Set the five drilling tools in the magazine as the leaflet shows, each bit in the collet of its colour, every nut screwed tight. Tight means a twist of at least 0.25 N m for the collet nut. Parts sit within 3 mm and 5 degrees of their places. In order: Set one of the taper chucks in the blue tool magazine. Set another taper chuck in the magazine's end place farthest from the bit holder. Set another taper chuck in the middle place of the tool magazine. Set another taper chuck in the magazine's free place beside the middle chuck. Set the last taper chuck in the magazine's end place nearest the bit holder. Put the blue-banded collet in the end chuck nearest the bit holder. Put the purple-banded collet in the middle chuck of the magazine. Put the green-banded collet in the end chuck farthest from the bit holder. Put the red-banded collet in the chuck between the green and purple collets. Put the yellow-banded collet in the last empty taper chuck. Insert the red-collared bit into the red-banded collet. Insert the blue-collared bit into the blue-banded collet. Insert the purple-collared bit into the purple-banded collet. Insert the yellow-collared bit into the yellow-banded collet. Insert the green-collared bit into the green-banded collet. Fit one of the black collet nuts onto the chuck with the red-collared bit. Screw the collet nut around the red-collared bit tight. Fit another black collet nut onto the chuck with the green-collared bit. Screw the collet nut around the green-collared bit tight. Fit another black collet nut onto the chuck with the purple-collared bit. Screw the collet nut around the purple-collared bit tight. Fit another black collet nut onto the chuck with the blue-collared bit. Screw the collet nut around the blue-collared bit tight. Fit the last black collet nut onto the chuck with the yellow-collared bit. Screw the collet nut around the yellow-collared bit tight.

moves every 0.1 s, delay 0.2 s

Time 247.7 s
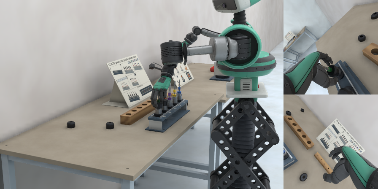C514 R559603864500600499401500512058t515510624i524583625m506583625r490540566l478540559e665577860 L524634747500600500552500586048t515484624i524422625m507422625r490459566l479462559e535563688

Lt499495500i500505500m500505500e500490503
L500500500500501500500t499499500i500505500m500505500
L500499500500505500500t500501500i500502500m499500500
L500500500500523499500t501490498i499504499m500504499r500500499l500499499
L500500501500543500500t502480495i499508498m500508497r500500497l501499498e501483477
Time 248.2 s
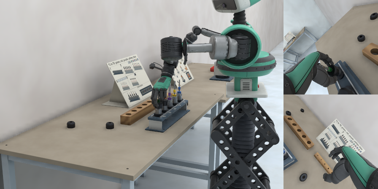C514 R559603864500600499401500511058t515510624i524583625m506583625r490540566l478540559e665577860 L524634747499600500553500585038t515481625i524429626m507427625r490459566l479462559e535559689

L501500500501554500500t502473492i499512497m500512496l501499497
L501499500501556500500t501474493r500500497
L501499500500555500500i499513497m499512497r500500497l501500498
L501499500501555500500i498513497l500500498e515486454
L501499500501556500500r500500497l500500498
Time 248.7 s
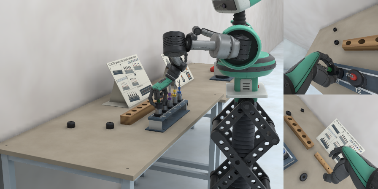C514 R559603864500600499401500511058t515510624i524583625m506583625r490540566l478540559e665577860 L524635747500600500596500527035t517478624i524429625m506428625r490459563l479460557e536552676

L501499499501556500500e522498453
L501499499501554500500t500475493r500499497l500499498e520500462
L501500499501551500500
L500499500502539500500
L500498500502525500500m501513496r500499498l500499498
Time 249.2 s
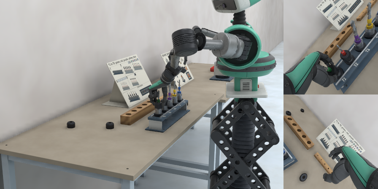C514 R559603864500600499401500511058t515510624i524583625m506583625r490540566l478540559e665577860 L525635747500600499573499432035t516478624i523429625m505428625r490459559l479460554e545548654

L500498500501518499500
L500498500500516499500
L499498500500516500500e498480516
L498498501500516501500
L499499501500517501500
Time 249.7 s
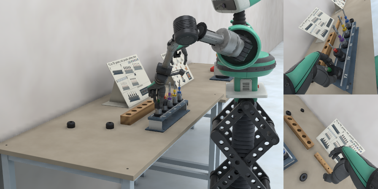C514 R559603864500600499401500512058t515510624i524583625m506583625r490540566l478540559e665577860 L525635746501600499528499404035t515478624i524430625m507428625r490458557l478459551e546536657

Re500499500 L500499500500524500500e501547476
L500500499500531500500e501555480
L499500498500534500500
L499500499500541500500
L499500499500549499500
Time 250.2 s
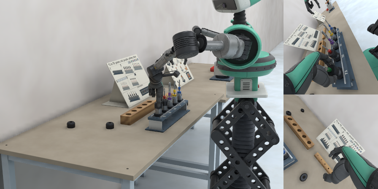C514 R559603864500600499401500511058t515510624i524583625m506583625r490540566l478540559e665577860 L525635747500600499490499400035t516479624i524430625m507428625r490458556l478459551e546550652

L499500499500554499500
L499500499500556499500e482511543
L499500500500557500500
L499499500499557500500e487503549
L499500500499556500500e490498549
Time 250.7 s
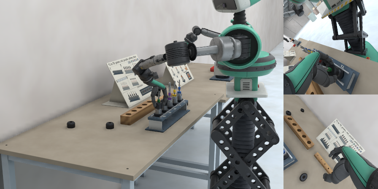C514 R559603864500600500401500512058t515510624i524583625m506583625r490540566l478540559e665576860 L525634746500600501411500454035t516478624i524430625m507428625r490458556l478459551e539561666

L499500500499556500500e494493545
L499499500499556501500
L499499501499556501500e499492534
L500499501499556501500
L500499501499555501500e501487519
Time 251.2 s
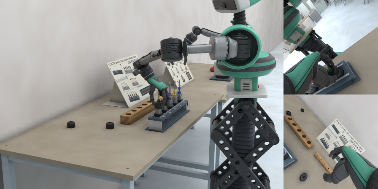C514 R559603864500600499401500512058t515510624i524583625m506583625r490540566l478540559e665577860 L524635746500600502410499543035t516478624i524430625m507428625r490458556l478459551e535560688

L500499501498538501500
L500499501498516501500t499474493r500499499
L500499500
hold
hold
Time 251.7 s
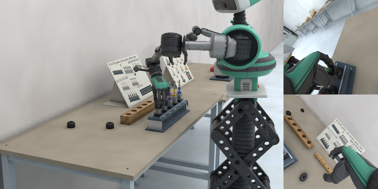C514 R559603864500600499401500511058t515510624i524583625m506583625r490540566l478540559e665577860 L524635747500600500463500593035t516478624i524430625m507428625r490457556l478459551e535556697

hold
L500499500500500500500t499483496i499508498m499508497
L500499500500498500500t500496500i500502500m500502500
L501499500500491500500t500501500i500499500m500499500
L501499500500482500500t500501500i500499500m500499500
L501500500500467500500t500502500i500498500m500499500
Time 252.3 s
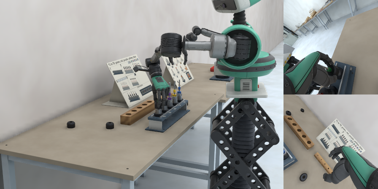C514 R559603864500600499401500512058t515510624i524583625m506583625r490540566l478540559e665577860 L524635746500600500462500593036t515479625i524429625m507428625r490457556l478459551e535556697

L500500500500453500500t500502500i500498500m500498500e499509486
L500500499500447500500t500506500i499494500m500495500r500501502l500501501
L500500498500446500500t500504500m500496500r500503503l501503503e500505471
L500500498500446500500t500502500r500502506l501502505
L500499499500446500500i500499500r500501504e505501459
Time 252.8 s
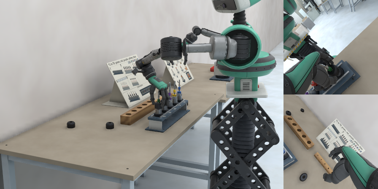C514 R559603864500600499401500512058t515510624i524583625m506583625r490540566l478540559e665577860 L524634747500600500413500550044t515483625i524425626m507424626r490457556l478459551e535560691

L501500499501446500500l500500502
L501500499501446500500r500500502l500499503e512496452
L501500499501446500500
L500499500501446500500r500500502e518491455
L500499500501446501500r500500502l500500501
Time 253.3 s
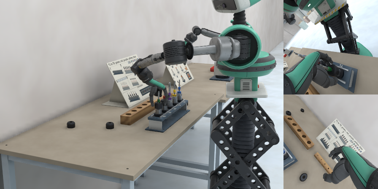C514 R559603864500600499401500511058t515510624i524583625m506583625r490540566l478540559e665577860 L525635746500600499411500454049t515485625i524421626m507421626r490459562l478461556e538560669

L501499500501448501500r500500502e517481469
L502499501501459500500r500500502l500501501
L501499502501470500500e505476495
L500499501501475501500
L500499500500477501500
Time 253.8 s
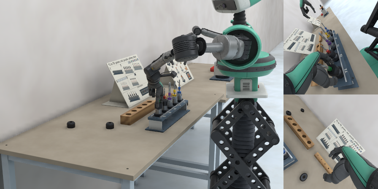C514 R559603864500600499401500512058t515510624i524583625m506583625r490540566l478540559e665577860 L525635747500600499484499401049t515485625i524421626m507421626r490460565l478461559e546553652

L501499500500478500500l501500500e501475507
L502500500500478499500e501494501
L502500501500478499500e503514488
Re500499500 L500500500500478500500e504528485
L499501499500477500500e504532487
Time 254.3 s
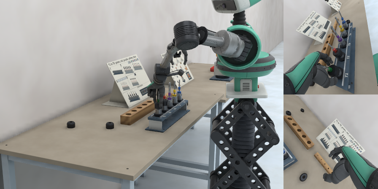C514 R559603864500600499401500511058t515510624i524583625m506583625r490540566l478540559e665577860 L525635747500600500523500403049t515485625i524421626m507421626r490459566l479461559e546542654

L499500499499469500500e503537490
L499500500499457500500
L499500500500449501500
L499500501500446501500e481517533
L500500501499446501500
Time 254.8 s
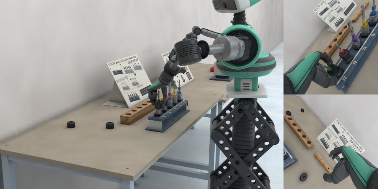C514 R559603864500600499401500512058t515510624i524583625m506583625r490540566l478540559e665577860 L525635746501600499574499432049t515485625i524421626m507421626r490459566l479461559e547558649

L499500501499446500500e479511549
L500501500499446500500
L500500500498446500500e488514549
L501500500498446499500e490500549
L501500501498446499500e491484547
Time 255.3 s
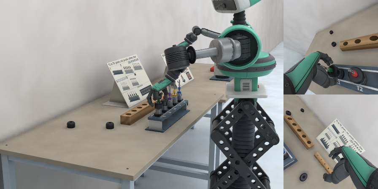C514 R559603864500600499401500512058t515510624i524583625m506583625r490540566l478540559e665577860 L524634747500600502597500526049t515485625i524421626m507421626r490459566l479461559e538567669

L501500500498460500500e494482534
L501499500499481500500
hold
hold
Lt500499500i500501500m499502500
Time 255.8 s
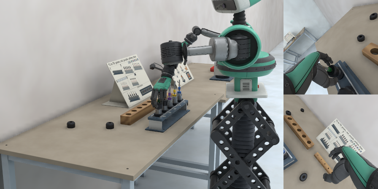C514 R559603864500600499401500512058t515510624i524583625m506583625r490540566l478540559e665577860 L524635747499600500552500585049t515485625i524421626m507421626r490459566l479461559e535563687

Lt500494500i500506500m499506500e500495502
L499500500
Lt500495500i500506500m500506500e500492502
L500500499500501499500t500500499i500506500m500506500
Li500506500m500501500e499493502
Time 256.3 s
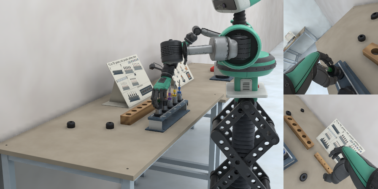C514 R559603864500600499401500511058t515510624i524583625m506583625r490540566l478540559e665577860 L524635746499600500552500585042t515482625i524425626m506425626r490459566l479461559e535562688

L500500500500505500500i500504500m500500499
L500500501500523500500t501488499i500504499m500506498r500500499l500500499
L500499501501543500500t501479496i499508497m500511496r500500497l500500497
L501499500501554500500t501478496i499509497
L502499499500556500500t501477494i498511497m500511496r500500497l501500497
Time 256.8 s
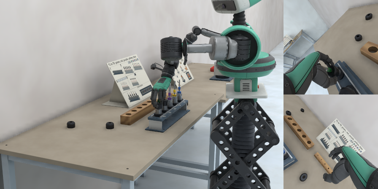C514 R559603864500600499401500512058t515510624i524583625m506583625r490540566l478540559e665577860 L524635747500600500564500577037t516482624i524431626m506429625r490459566l479461559e535558687

L501499499500556500500t500475494i498512497m500512496r500500497l501499498e511483457
L501499499501555500500t499474493m500513496l501499498
L501499499501555500500r500500497l500500498e519487454
L502499499501556500500i499513497l500500498e522497453
L502499498501554500500r499500497l500500498
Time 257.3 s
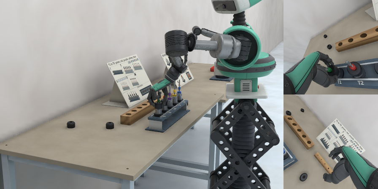C514 R559603864500600499401500512058t515510624i524583625m506583625r490540566l478540559e665578860 L524635747501600499599499487035t517479624i524431625m506430625r491460561l479460555e539550666

L501500498502551500500
L500499499502539500500
L500498500502525500500t500476493m499515495r500499499l500499499
L500498500501518500500
L500498500500517500500e498473517
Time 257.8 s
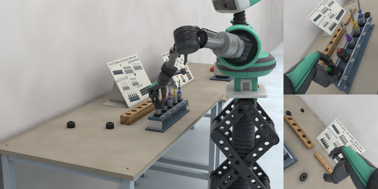C514 R559603864500600499401500512058t515510624i524583625m506583625r490540566l478540559e665577860 L525635747500600499549499413034t515479624i525431626m507429626r490460558l479460552e546544652

L499498500500516500500t501476493r500499499l500499499e498480515
L498498500500515501500
L498499500500517501500
Re499500500 L499500499500524500500t501475493m500514495r500498499e501548476
L499500498500531499500e501557479
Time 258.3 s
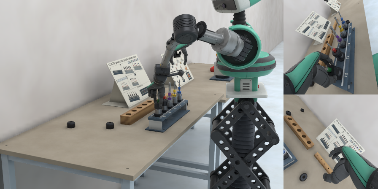C514 R559603864500600499401500511058t515510624i524583625m506583625r490540566l478540559e665577860 L525635747500600499520500402034t515479624i524431626m506429626r490458556l478458551e546536658

L499500497500534499500
L499500498500541500500
L499500499500550500500
L499500499500555500500
L498500499500556500500e482510545
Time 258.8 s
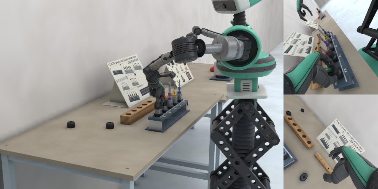C514 R559603864500600499401500512058t515510624i524583625m506583625r490540566l478540559e665578860 L525635747500600500463500407034t516480624i525431626m506430626r490457556l478458551e544557654

L498500499499556500500
L499500499499556500500e487502549
L499500500499556500500
L498500500499556500500e494493545
L498499501499556501500
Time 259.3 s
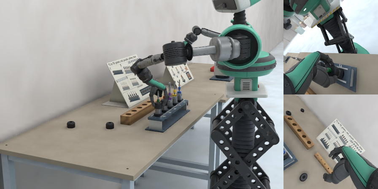C514 R559603864500600500401500511058t515510624i524583625m506583625r490540566l478540559e665577860 L525635746500600501404500473034t516480624i525431626m506430626r490457556l478458551e536562675

L498499501499556501500e499490535
L499499501499556501500
L499499501499555501500e501488519
L499499501499538501500
L499499501499516501500
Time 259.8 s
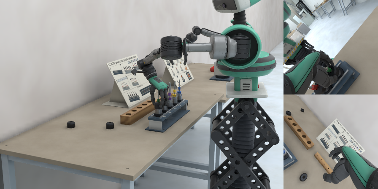C514 R559603864500600499401500511058t515510624i524583625m506583625r490540566l478540559e665577860 L524635746501600501435500576034t516480624i525431626m506430626r490457556l478458551e535558694

hold
Lt499475493
Lt499478495i498510497m500511496
L500499500t500491499i499504499m500505499
L500499500500499501500t501500500i500499500m500501500
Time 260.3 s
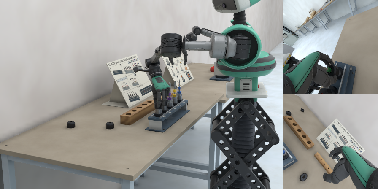C514 R559603864500600499401500511058t515510624i524583625m506583625r490540566l478540559e665577860 L524635746501600500463500593034t516479624i525431626m506430626r490457556l478458551e535556697

L500499500500493501500t501501500m500499500
L500499500499484501500t500502500i500499500m500499500
L500500500499469500500t500502500i500498500m500499500
L500500500500455500500t500504500i500495500m500496500e499508487
L500500499500448500500i499492500m500494499r500501502l500501501
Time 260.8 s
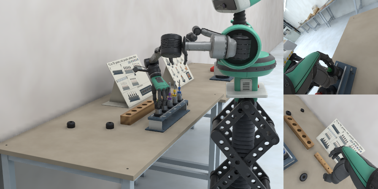C514 R559603864500600499401500512058t515510624i524583625m506583625r490540566l478540559e665577860 L524635746500600500457500590038t516481624i525429626m506427626r490457556l478458551e535557696

L499500498500446500500t499502500m500495499r500502506l501502505e500506472
L500500499500446500500i499497499m500498499r500502504l500502504
L501499499500446500500r500502506l501502504e504501461
L501499499500446500500i500501500m500501500r500501505l501502503
L500499499500446500500e511497453
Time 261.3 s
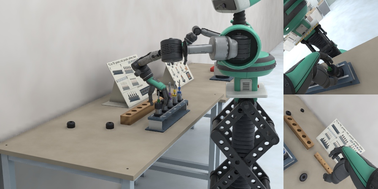C514 R559603864500600499401500512058t515510624i524583625m506583625r490540566l478540559e665577860 L524635747500600500401500516049t515485624i524421626m507421625r490459560l478460555e535561684

L501500499501446500500l500500502
L501500499501446501500r500500501e517492454
L501499500501446501500
L501499500501447500500l500499501e517482468
L501499500501457500500
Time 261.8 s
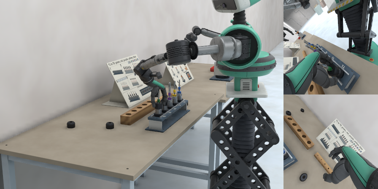C514 R559603864500600499401500511058t515510624i524583625m506583625r490540566l478540559e665577860 L524635747500600499433499426048t515485624i524422626m507422625r490460565l479462558e541559661

L501499501501468501500e507477491
L501499501501475501500e503474500
L501499501501477500500
L501498501500477500500e500473510
L503502499500478499500e501489503
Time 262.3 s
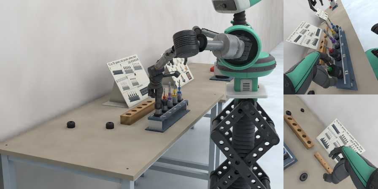C514 R559603864500600499401501512058t515510624i524583625m506583625r490540566l478540559e665577860 L524635747500600500501500400048t515485624i524422626m507422625r490460566l479461559e546548652

L501500500500478499500e503511491
Re500499500 L500499500500478500500e504527484
L499500500500478500500e504531486
L499500499499472500500e503537491
L499501499499459500500
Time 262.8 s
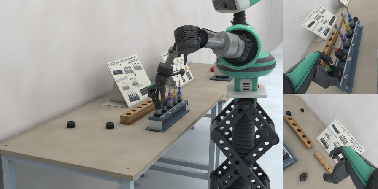C514 R559603864500600499401500512058t515510624i524583625m506583625r490540566l478540559e665577860 L525635747501600500541500409048t515485624i524422626m507422625r490460566l479461559e547547651

L499500500499449501500
L499499501500446501500
L499499501500446501500e480517540
L500501501499446500500e479512548
L501501501498446500500e481511551
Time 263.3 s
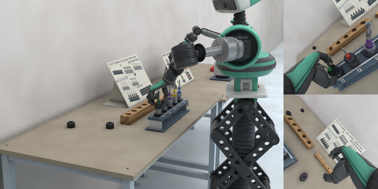C514 R559603864500600499401500512058t515510624i524583625m506583625r490540566l478540559e665577860 L524635747501600501593500463048t515485624i524422626m507422625r490460566l479461559e544562654

L501501500498446500500
L501500500498446499500e490505547
L501500500499446499500e491486547
L500499500498456500500e494481537
L500499500498477499500
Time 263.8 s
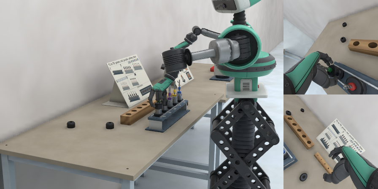C514 R559603864500600499401500512058t515510624i524583625m506583625r490540566l478540559e665577860 L524635747500600501581499558048t515485624i524422626m507422625r490460566l479461559e536569678

L500499500499493499500
hold
hold
L501500500t500495500i500505500m500505500e499493501
L502500500500501500500e499490502
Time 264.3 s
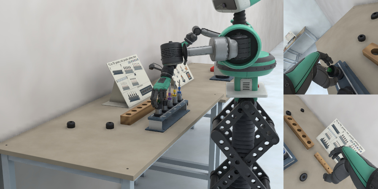C514 R559603864500600499401500511058t515510624i524583625m506583625r490540566l478540559e665577860 L524635747500600500552500586048t515485624i524422626m507422625r490460566l479461559e535564688

Lt500495500i500505500m500505500e499491502
Lt500496500i500506500m500505500
Lt500501500i500506500m500505500e500496501
L500499500500505500500t500499500i500501500m500501500
L500500501501524500500t500489498i499504499m500504498r500500499l500500499
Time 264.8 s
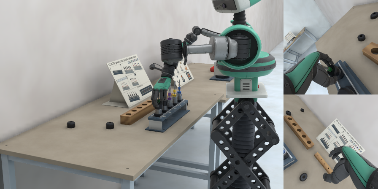C514 R559603864500600499401500512058t515510624i524583625m506583625r490540566l478540559e665577860 L524635747500600500552500585039t515481625i524428626m507427625r490460566l479461559e535561688

L500500501501544500500t501478495i499508498m499508497r500500497l501500497e501481477
L501499500500553500500t501473493i498513497m499512496
L501499500500555500500t501475493r500500497l501499497
L501499499500555500500t501474493i499514497m500514496r500500497l501500498
L501499499501556500500l500500498
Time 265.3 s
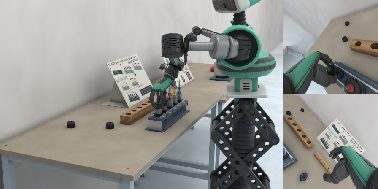C514 R559603864500600499401500512058t515510624i524583625m506583625r490540566l478540559e665577860 L524635747500600500589500546035t516479624i524429626m506428625r490460563l479461557e535554681

L501499499501556500500r500500497l500500498e519487454
L502499499501555500500i498513496l500500498e522498453
L502499499501553499500r499499497l500499498
L501500499501551499500
L501499500502539500500
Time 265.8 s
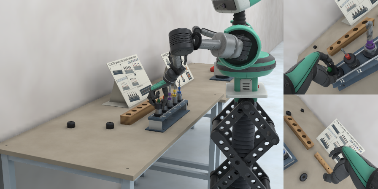C514 R559603864500600499401500511058t515510624i524583625m506583625r490540566l478540559e665577860 L525635747500600499585500448035t516478624i524430626m506428626r491460559l479460553e543549657

L501498500502525500500m500514495r500499499l500499499
L501498500501517500500
L500498500500515500500e498475516
L500498500500515500500t501474493r500499499l500499499e498479516
L499498501500515500500e498493508
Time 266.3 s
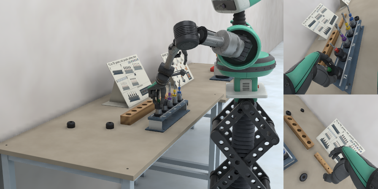C514 R559603864500600499401500512058t515510624i524583625m506583625r490540566l478540559e665577860 L525635747500600500537500407035t515478624i524430625m506428625r490459557l478459552e546540655

L499499501500516501500
L500499500500522500500e501543476
L500499499500529500500e502553477
L499499498500532500500e500548489
L499500498500538500500
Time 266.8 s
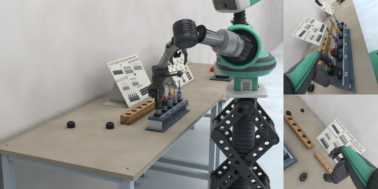C514 R559603864500600499401500511058t515510624i524583625m506583625r490540566l478540559e665577860 L525635747500600499506499400035t515479625i524430625m506429625r490458556l478458551e545543655

L500500498500547499500
L499500499500554499500e483515534
L499500499500556499500
L499499499500556500500e483505547
L500500499500556500500
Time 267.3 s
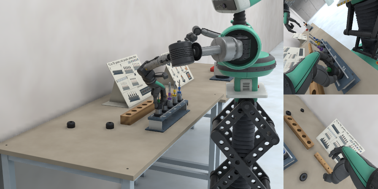C514 R559603864500600499401500512058t515510624i524583625m506583625r490540566l478540559e665577860 L525635747500600500442500419035t515479625i524430625m506429625r490458556l478458551e541560660

L499500500499556500500e490500548
L499499500499556500500e492493549
L499499500499556501500
L500499500499556501500e498492536
L500499500499557501500
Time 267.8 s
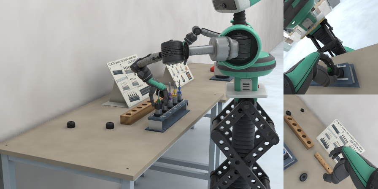C514 R559603864500600500401500511058t515510624i524583625m506583625r490540566l478540559e665577860 L525635746500600501402500518035t516479625i524430625m506429625r490458556l478458551e535561684

L499499501499557501500e501488523
L500499500499544501500
L500499500498522501500
hold
hold
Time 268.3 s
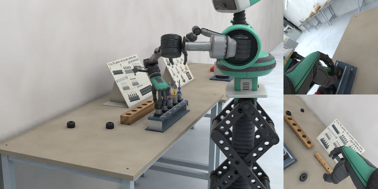C514 R559603864500600499401500511058t515510624i524583625m506583625r490540566l478540559e665577860 L524635746501600501459499591035t516479625i524430625m506429625r490458556l478458551e535557696

hold
Lt500475493m500512496r500499500
Lt500488497i499506499m500506498
L500499500500498500500t500501500i500499500m499500500r500501500
L500499500500491500500m500499500r500501500
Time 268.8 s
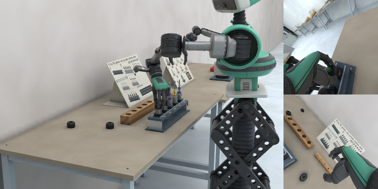C514 R559603864500600499401500512058t515510624i524583625m506583625r490540566l478540559e665577860 L524635746500600500464500593035t516479625i524430625m507429625r490457556l478458551e535556697

L500499500500482500500t500501500i500499500m500499500
L501500499500467500500t500502500i500498500m500498500e499506492
L500500499500453500500t500503500i500497500m500497500
L500500499500447500500t500505500i500493500m500495500r500502502l500501501e499508478
L499500499500446500500t500503500i500495500r500501506l501502505
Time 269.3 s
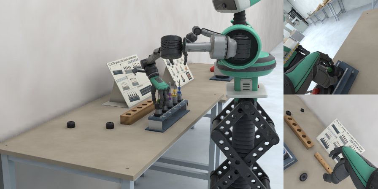C514 R559603864500600499401500512058t515510624i524583625m506583625r490540566l478540559e665577860 L524635746500600500432500574041t515482625i524427625m506426626r490458556l478458551e535558695

L500499499500446500500t500501500r500501506l500502504e503503463
L500499499500445500500l501502506
L500499499500445500500r500500502e508499455
L501500499501446500500r500500502l501500504
L501500500501446500500m500501500r500500502l500500502e515494453
